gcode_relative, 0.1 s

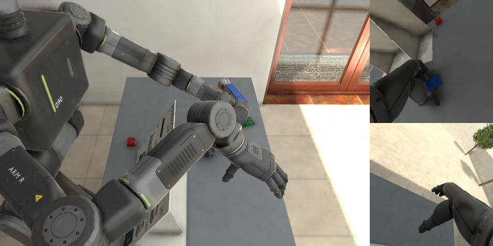R 567 -147 1095, 0 0 -100, 100 0 0, 96, tips 15 -12 123, 21 106 124, 4 106 125, -13 107 122, -28 104 102. L 446 220 765, 0 0 -100, 87 49 0, 30, tips 16 -16 107, 16 -77 108, 6 -44 74, -10 -40 66, -21 -39 60. Base. Camera 478 -599 1688, -11 72 -69, 99 15 0

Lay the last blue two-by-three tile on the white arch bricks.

T2 G91 G1 X0.2 Y0.1 Z-2.9 A0.0 B0.0 C0.0 S29.9
